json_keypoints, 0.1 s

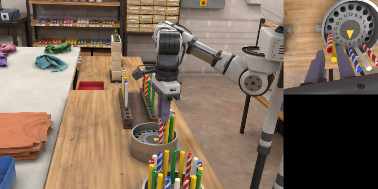R 542 279 158, 0 -1 -100, 48 -88 1, 22. Base. Camera 463 1104 555, 16 -91 -37, -98 -19 4
{"arm": {"points": [541.2, 279.6, 277.6, 531.5, 297.4, 157.5, 551.8, 260.1, 157.8]}, "base": [0.0, 0.0, 0.000]}

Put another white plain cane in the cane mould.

{"arm": {"points": [553.3, 260.3, 293.6, 544.5, 278.4, 173.4, 563.1, 240.3, 173.8]}, "base": [0.1, -0.1, 0.000]}
